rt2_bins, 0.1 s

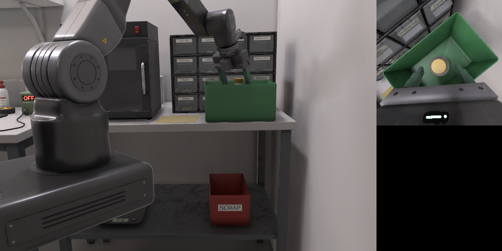R 697 103 858, 42 8 -91, 19 -98 0, 80. Camera -197 -640 964, 65 73 -21, 74 -67 -3

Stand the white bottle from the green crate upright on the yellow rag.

0 131 129 121 128 128 127 81
